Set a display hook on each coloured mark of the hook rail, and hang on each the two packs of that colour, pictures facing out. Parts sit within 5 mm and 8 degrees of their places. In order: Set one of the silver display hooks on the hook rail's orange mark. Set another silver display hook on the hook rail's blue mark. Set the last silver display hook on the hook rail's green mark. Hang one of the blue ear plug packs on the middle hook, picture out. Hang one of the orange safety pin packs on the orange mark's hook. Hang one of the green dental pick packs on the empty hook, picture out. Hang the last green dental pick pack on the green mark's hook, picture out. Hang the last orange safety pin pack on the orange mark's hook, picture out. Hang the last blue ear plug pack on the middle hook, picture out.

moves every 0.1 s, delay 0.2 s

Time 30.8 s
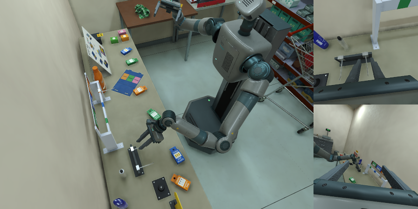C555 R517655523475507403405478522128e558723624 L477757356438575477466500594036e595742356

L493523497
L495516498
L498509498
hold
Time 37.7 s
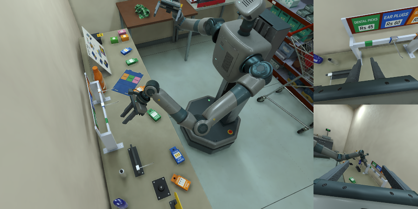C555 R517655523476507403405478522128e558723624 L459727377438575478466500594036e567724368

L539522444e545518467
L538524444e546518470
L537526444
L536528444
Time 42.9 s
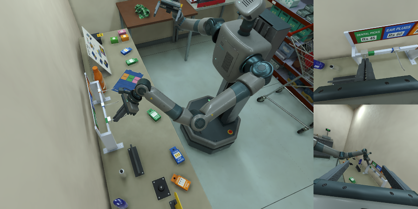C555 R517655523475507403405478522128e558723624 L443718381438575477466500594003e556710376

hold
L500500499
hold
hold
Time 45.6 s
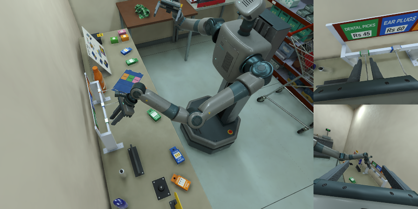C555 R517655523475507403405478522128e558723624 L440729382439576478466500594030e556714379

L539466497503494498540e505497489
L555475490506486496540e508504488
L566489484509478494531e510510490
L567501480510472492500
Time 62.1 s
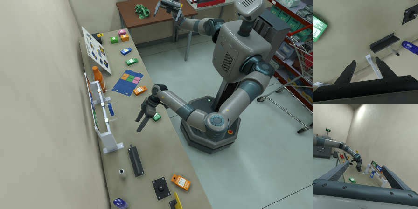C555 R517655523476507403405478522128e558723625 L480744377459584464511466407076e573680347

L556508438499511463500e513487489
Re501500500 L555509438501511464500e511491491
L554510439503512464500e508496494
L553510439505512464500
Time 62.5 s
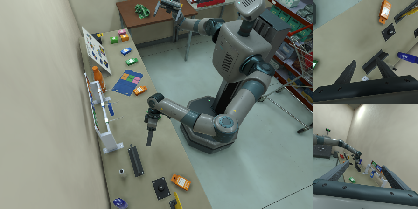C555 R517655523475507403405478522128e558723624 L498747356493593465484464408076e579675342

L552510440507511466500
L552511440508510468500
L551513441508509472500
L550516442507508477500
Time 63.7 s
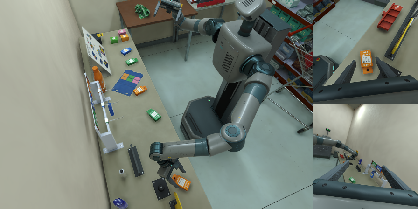C555 R517655523475507403405478522128e558723625 L536762310546585474451500413076e587683336

hold
L502506498
L503513497
L504519497
L505520497
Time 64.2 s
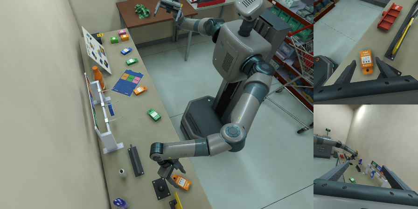C555 R517655523476507403405478522128e558723625 L537763310546585474451500413076e587684336

L505517498
L504512498
L503506499
hold
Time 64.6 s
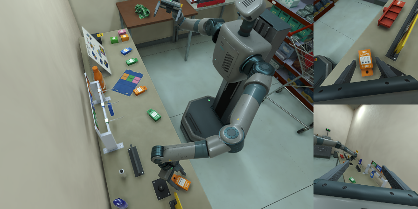C555 R517655523476507403405478522128e558723625 L538770309546585474451500413076e588687336

hold
L501499500500500501471
hold
hold
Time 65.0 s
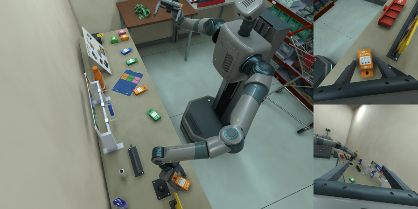C555 R517655523475507403405478522128e558723625 L538771308546585474451500413076e588688335

hold
L500499500501500500496
hold
hold
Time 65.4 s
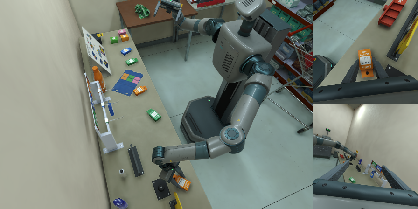C555 R517655523476507403405478522128e558723625 L538771308546585474451500413049e588687335

hold
L499489502
L495478505
L487468517499500501500
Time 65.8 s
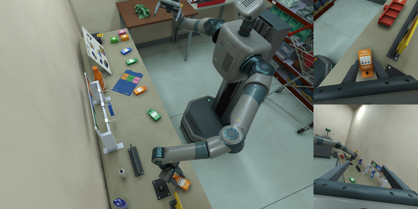C555 R517655523476507403405478522128e558723625 L538770308546585475451500413049e588687335

L479466530499500502500e487483508
L471469545497499505500e482483511
L466474554496497509500e483484511
L463479560495495515500e487487509
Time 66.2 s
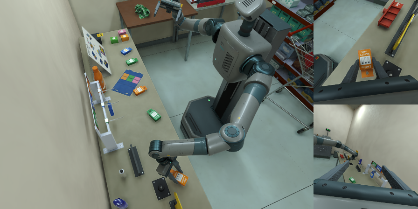C555 R517655523476507403405478522128e558723624 L531760317543586473451498413049e585682337

L462481562494493519500e490489507
L461483563494492523500e494491505
L461484564494491526500e494492505
L460486565495490528500e491494507
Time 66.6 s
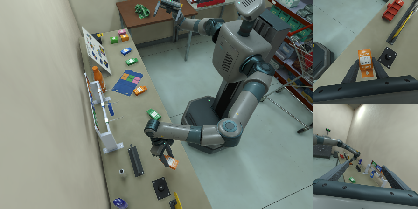C555 R517655523476507403405478522128e558723625 L518753337528591469460482410049e582677339

L460487565496490529500
L459487565497490530500
L459487565499490530500
L458488566500490530500
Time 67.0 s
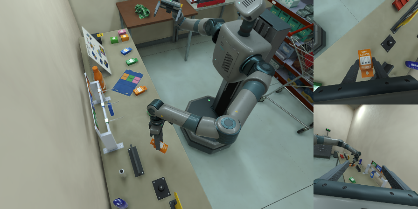C555 R517655523476507403405478522128e558723625 L504749359500594465479465409049e578676342

L458488566501490530500e476506521
L458489566503491531500e474507523
Re500501500 L458488566504492531500e474509526
Re500501500 L458489565505492531500e473514528
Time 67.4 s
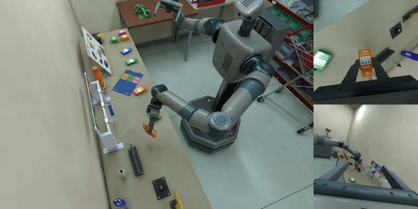C555 R517655523476507403405478522128e558723625 L490745382472589463503462407049e571677349

L457489565507493530500e472519532
L456489565508493530500e472523535
L455488565509494530500e473524537
L455489564509495529500e473525541
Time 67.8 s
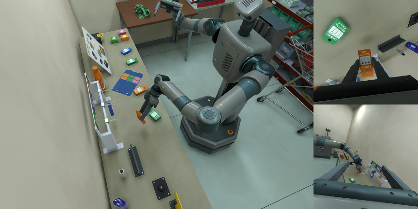C555 R517655523475507403405478522128e558723625 L475742404446577465523473406049e561683359

L455489563509497527500e473523545
L454490561508498522500e473521550
L454491559506499517500e473517555
L454491554505499512500e475511556
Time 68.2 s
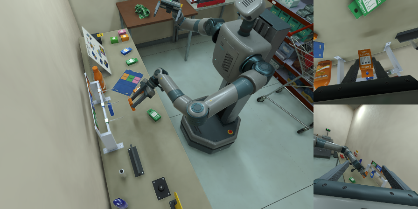C555 R517655523475507403405478522128e558723625 L459739426427560469533492406049e552690374

L455492546503500508500e478505554
L461494532
L470495518
L482497507
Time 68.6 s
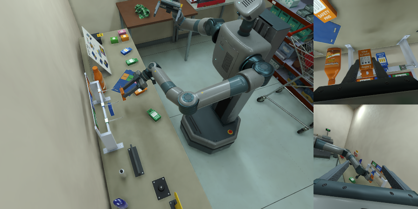C555 R517655523475507403405478522128e558722625 L444736443421553471535500406049e544693392

hold
hold
hold
hold
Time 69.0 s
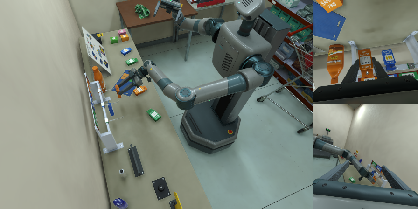C555 R517655523476507403405478522128e558722625 L439736445420553471534500406049e543693396

L498499496499499501500
L494500494499499502500
L490502494
L489503494
L488504494500500501500
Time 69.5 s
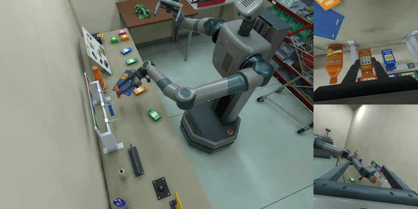C555 R517655523475507403405478522128e558722625 L437736444420552470535500406049e543693396

L487505494
L484504493
L481501492
L479499491
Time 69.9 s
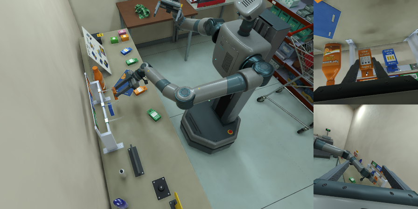C555 R517655523475507403405478522128e558722625 L432738442419551470535500406049e543695398

L479498491e496498514
L482498492e496497513
L485498493e497496511
L490499495e498500509
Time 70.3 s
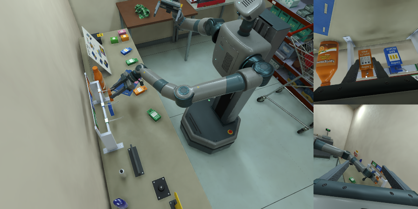C555 R517655523475507403405478522128e558722625 L424738439420551470535500406049e542694402

L494500497
hold
L500500499
hold
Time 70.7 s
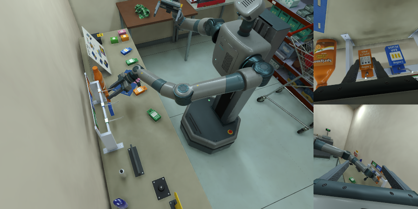C555 R517655523475507403405478522128e558722625 L421739438419551470535500406049e541694404

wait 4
L502500499
hold
hold
L501500499500500500523
hold
hold
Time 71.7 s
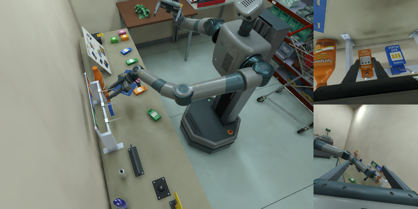C555 R517655523476507403405478522128e558722625 L421739438419551470535500406049e541694404

hold
hold
hold
hold
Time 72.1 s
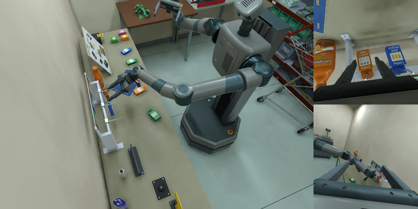C555 R517655523476507403405478522128e558722625 L421739437419551470535500406072e541694404

hold
L502498500
hold
hold
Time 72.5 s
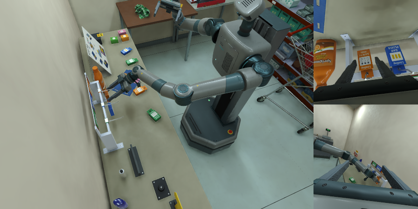C555 R517655523476507403405478522128e558722625 L421739437419551470535500406072e541694404

L501498499
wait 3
R496493495495500497500 L512498504
R489486489488501493500 L524498506
R479482483481500486500 L538497501
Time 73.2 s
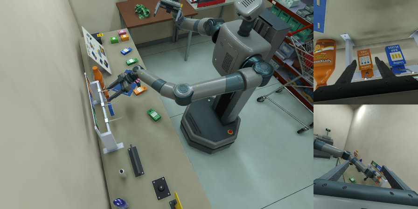C555 R517655523476507403405478522128e558722625 L421739438419551470535500406072e541694403

R472483479475498480500 L545495489500500499500e511497461
R467487478472496476500 L549492473501500498500e516494449
R464493479471495473500 L548490459501500497500e520490443
R464499482472495472500 L546489449501500496500e526489438
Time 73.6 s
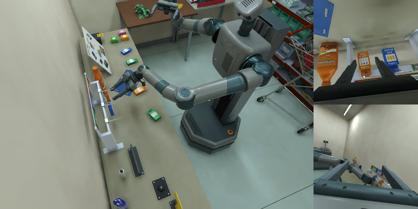C555 R510650517476489403403500524128e555726621 L433738437419551470535500406072e545694391

R465504485472494472500 L543487444502500496500e529488439
R465508488472494472500 L541486442502500495500e533487440
R465512490472494472500 L540487440502500494500e534487445
R464515493472495472500 L538487439502499494500e537486447
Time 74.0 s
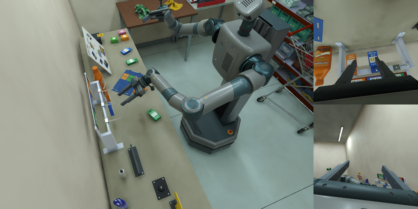C555 R497650512475466409408537511128e553738612 L448734421421554471534500406072e554690370

R464518495472495472500 L537487439502499494500e540486449
R464521497471495472500 L536487439502500495500e542486452
R463524498471495472460 L536487439502500495500e545487454
R463528500472495472460 L535487439502500495500e547488457
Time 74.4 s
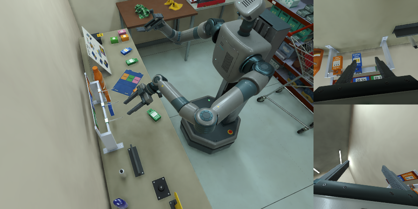C555 R484655509467447422425565487128e555750600 L460730401425560472534500406072e568685352

R462532502473496471462e509522477 L535487438502500494500e547487461
R462537504473497470500 L534487438502500494500e548487464
R461541507474498469500 L534487439502500495500e548488467
R459548511476499468500e503499505 L533486439502500495500e549488471
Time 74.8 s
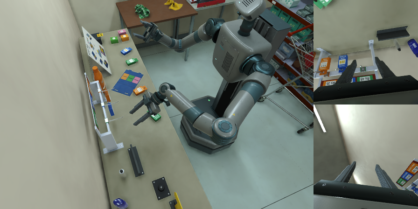C555 R471665509451437439451577460076e558760591 L472726380429565474534500406072e584681338

R458555515479501467500e502493514 L533487439e549490474
R458564520483504465500e501483526 L531486441501500497500e548491477
R461570524488506464500e498470538 L530487445
R466574531495508463500e495456549 L525489455
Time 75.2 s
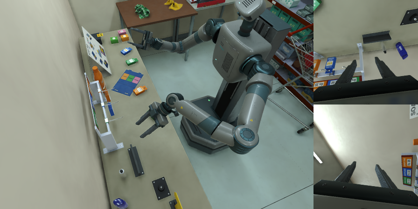C555 R457682513429445456481575437076e560759594 L483722359432569475534500406072e602677328

R471576536501508463500e493446554 L519492466500499499500
R479576542505508462500e492434557 L511495481
R486575546508508462500e490426554 L505498491
R494571549510508461500e489419549
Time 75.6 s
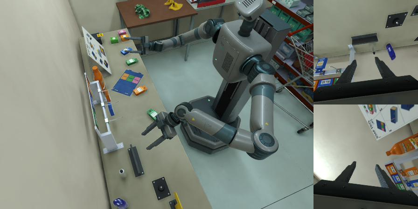C555 R445707523409477466507573432076e559743611 L491719344433570476534500406072e613676324

R501567550511508461500e489419541
R508561550508508461500
R513557548505508461500
R516551543500510461500
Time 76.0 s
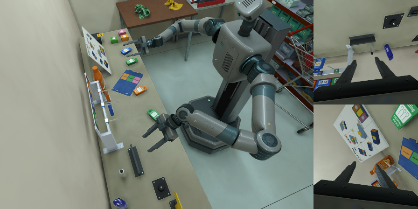C555 R443731539406522474534571438076e557717626 L491719343434571475535500406072e613675323

R517547538494511462500
R517541529488512463500 L501499500
R515536522484514465500
R512530513481514468500
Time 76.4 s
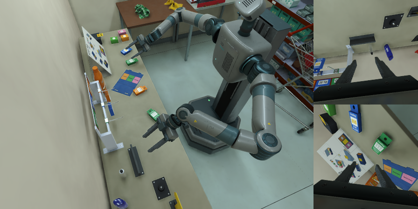C555 R447749554422560483554551432076e555703630 L491719343434571475535500406072e613675324

R509526506480514472500
R506520501482511478500
R504513499486509484500
R503507498492505491500
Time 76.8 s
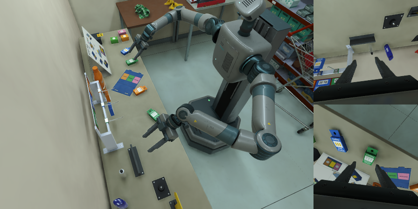C555 R451759559445581478553514417076e552704629 L491719343434571475535500406072e613675323

hold
hold
hold
R501499500500500500500
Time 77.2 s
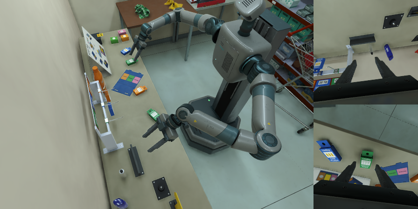C555 R451762558452584473549500413076e551705628 L491719343434571475535500406072e613675324

hold
hold
L501500500
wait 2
R498506498
R496513497
R495519496
R495519497500501500500
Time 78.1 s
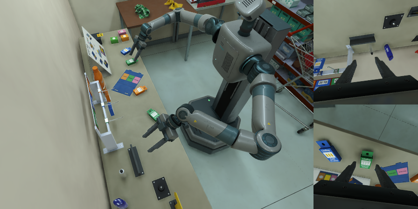C555 R451763558452584473549500413076e551707627 L491719343434571475535500406072e613675323

R496516498
R498511498
R499506500
R500502500
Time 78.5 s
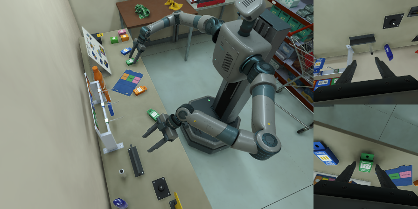C555 R449770557453584473549500413076e550711625 L491719343434571475535500406072e613675324

hold
R501499500500500500471
hold
hold
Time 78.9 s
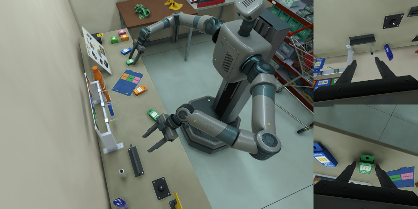C555 R449771557452584474548500412076e550712625 L491719343434571475535500406072e613675323

hold
hold
R501498500500500500496
hold
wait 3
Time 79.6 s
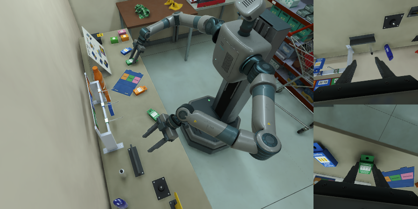C555 R449771557453584474548500412049e550712625 L491719343434571475535500406072e613675323

R502498499
hold
R502498500
hold
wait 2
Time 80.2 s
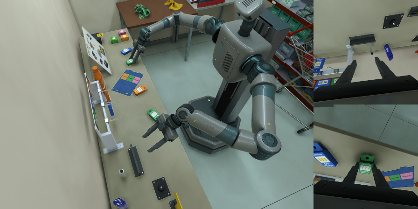C555 R449771557453584474548500412049e550712625 L491719343434571475535500406072e613675323

R504488501
R507477500
R510467489501498501500
R513465472502496502500
R514468453505491504500
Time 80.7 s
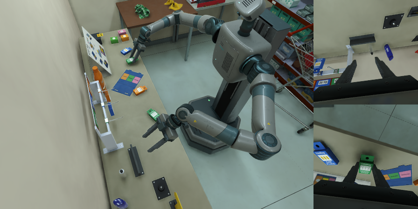C555 R451765556452584474549500413049e550709626 L491719343434571475535500406072e613675323

R513472439507486507500
R512477432511480510500
R511480431514475513500 L501499500
R511483434517472515500
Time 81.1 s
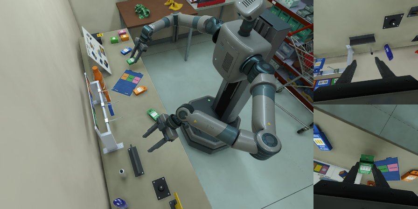C555 R455755538451583473560511421049e543713619 L491719343434571475535500406072e613675324

R510485438518471515500
R509487441519470516500
R508488443519470516500
R507488443520471516500
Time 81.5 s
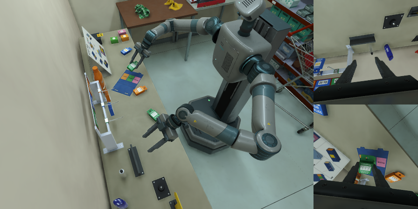C555 R458750517445579473578537449049e533719607 L491719343434571475535500406072e613675324

R507488443520472516500
R507489442521472516500
R507489442521472516500
R507490442522472516500
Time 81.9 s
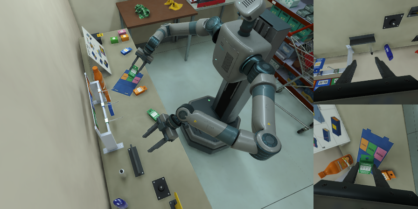C555 R460747497440575472580559488049e523722594 L491719343434571475535500406072e613675324

R507490443522473516500
R506490443523474516500
R506490443523474516500
R506490443524474517500
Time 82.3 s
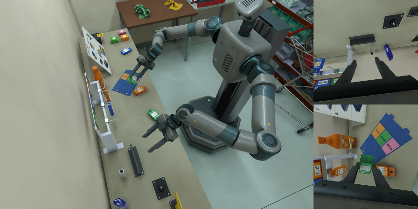C555 R461744478436571472565570530049e514721577 L491719343434571475535500406072e613675323

R506491443524474517500
R505491443525475517500
R505491443525476516500
R505491443525476516500
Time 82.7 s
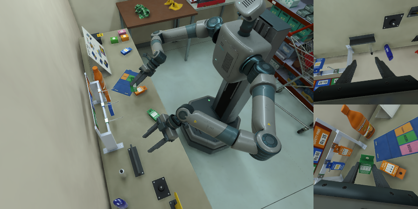C555 R463741458431566472536566566049e506716560 L491719343434571475535500406072e613675323

R504491443526476516500
R504491443526477516500
R503491442526477516500
R503491439526478516500
